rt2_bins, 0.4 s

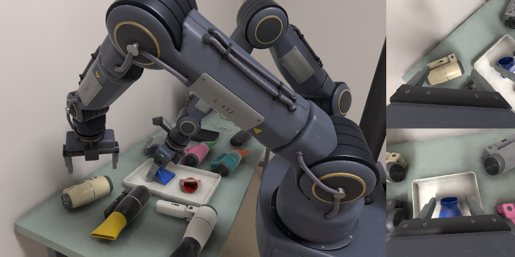R 514 1 33, 50 -2 -87, -3 -100 0, 74. L 617 171 104, 30 -24 -92, -71 -70 -5, 103. Base. Camera 120 627 479, 37 -85 -38, -91 -41 4

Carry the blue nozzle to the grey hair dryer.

0 132 128 122 128 128 128 177 128 128 128 128 128 128 16 128 128 128
